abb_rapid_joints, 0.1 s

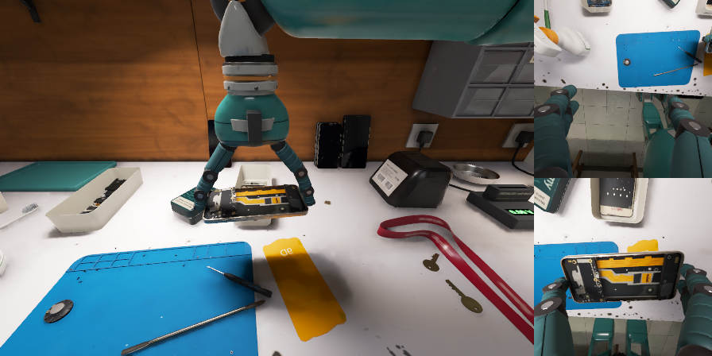R joints 85 27 -68 90 -103 92 -18, 445 14 878, 0 0 -100, 12 -99 0, 126, tips 0 -81 142, 12 80 143, -12 80 144. L joints 89 98 -63 132 -72 88 -33, 329 301 1034, 0 0 -100, 1 -100 0, 124, tips 0 71 147, 12 -70 148, -12 -69 148. Torso joints 469. Base. Head -1 29. Camera 199 -1 1047, 88 -1 -48, -1 -100 0
T_ROB_R: MoveAbsJ [85.4,27.4,-67.9,90.1,-103.1,92.2,-18.4], vmax, fine, tool0;
T_ROB_R: g_MoveTo 126.1;
T_ROB_R: Set_thumb [0.0,-80.6,142.5];
T_ROB_R: Set_index [11.5,80.3,143.2];
T_ROB_R: Set_middle [-11.5,80.0,143.5];
T_ROB_L: MoveAbsJ [88.7,97.9,-62.5,131.8,-71.6,88.5,-33.5], vmax, fine, tool0;
T_ROB_L: g_MoveTo 123.8;
T_ROB_L: Set_thumb [0.0,71.5,147.1];
T_ROB_L: Set_index [11.5,-69.5,147.9];
T_ROB_L: Set_middle [-11.5,-69.3,147.7];
Set_torso [469.3];
Set_base [0.0,0.0,0.0];
Set_head [-0.6,28.5];

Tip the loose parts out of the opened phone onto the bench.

T_ROB_R: Set_thumb [0.0,-67.8,147.6];
T_ROB_R: Set_index [11.5,70.7,147.2];
T_ROB_R: Set_middle [-11.5,68.5,148.2];
T_ROB_L: MoveAbsJ [88.7,98.0,-62.5,131.9,-71.6,88.4,-33.5], vmax, fine, tool0;
T_ROB_L: g_MoveTo 126.1;
T_ROB_L: Set_thumb [0.0,76.0,145.3];
T_ROB_L: Set_index [11.5,-74.2,146.8];
T_ROB_L: Set_middle [-11.5,-74.0,146.6];
Set_base [0.1,-0.2,0.0];
Set_head [-0.6,28.3];
